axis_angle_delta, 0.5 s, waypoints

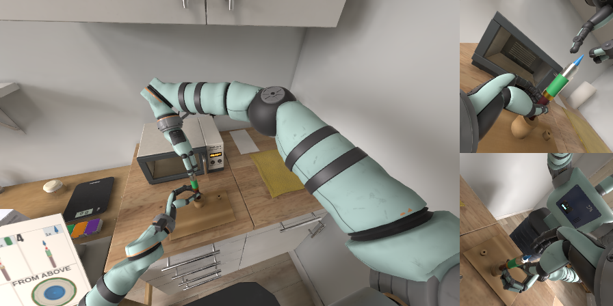R 444 -16 345, -3 -4 -100, -98 -17 4, 29, tips 13 18 104, 20 60 105, 5 60 105. L 440 -16 225, 26 -96 -7, -97 -26 0, 10, tips 13 -26 106, 18 -49 103, 4 -48 101. Base. Camera 115 -26 672, 71 -24 -66, -30 -95 2

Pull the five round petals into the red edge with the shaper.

right position: -0.5 -0.2 -3.4; rotation: -0.16 -0.99 0.03 1.6; thumb: 0.0 0.0 0.0; index: 0.0 0.0 0.0; middle: 0.0 0.0 0.0
left position: 0.0 0.0 0.0; gripper: 0.0; thumb: 0.1 -2.0 -0.7; index: 0.0 0.8 -0.3; middle: 0.0 0.7 -0.4
base: 0.0 0.0 0.0
